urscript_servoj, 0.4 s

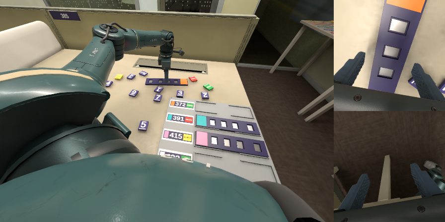R joints 94 45 -96 76 -87 88 -91, 551 -296 111, 1 -1 -100, -85 -53 0, 72. L joints 93 50 -111 50 -76 77 -51, 558 481 46, 1 -1 -100, -75 -66 0, 82. Torso joints 287. Base. Head 42 49. Camera 87 52 461, 48 44 -76, 67 -74 0
servoj([1.6481, 0.7830, -1.6743, 1.3333, -1.5138, 1.5345, -1.5823]) # right
rq_move(89) # right
servoj([1.6238, 0.8718, -1.9338, 0.8717, -1.3190, 1.3411, -0.8908]) # left
rq_move(66) # left
set_torso([0.287])
set_base([0.000, 0.000, 0.0000])
set_head([0.7361, 0.8636])

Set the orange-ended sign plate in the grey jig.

servoj([1.6149, 0.8690, -1.9335, 0.8697, -1.3208, 1.3290, -0.8885]) # left
set_base([0.000, 0.000, -0.0004])
set_head([0.7338, 0.8628])
